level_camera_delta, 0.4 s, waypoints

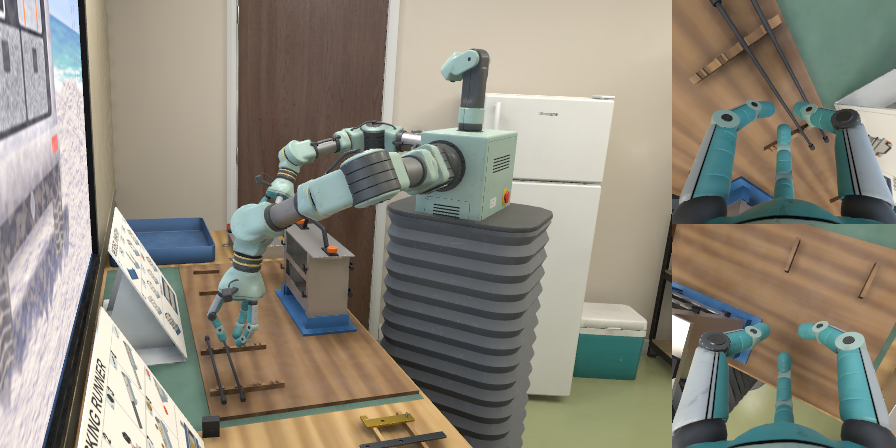R -183 428 1709, -26 87 -43, -20 38 90, 38, tips 0 -27 146, 23 14 146, -24 14 146. L -192 521 1127, -16 99 -5, -93 -17 -31, 25, tips 0 21 146, 18 -11 147, -17 -10 147. Base. Camera 611, 1 23 97, 100 -4 0

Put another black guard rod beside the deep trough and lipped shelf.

R500500500500500500501t500501500i500500500m500501500 L501559501500500500501t500501501i499500500m500500500 B500500500
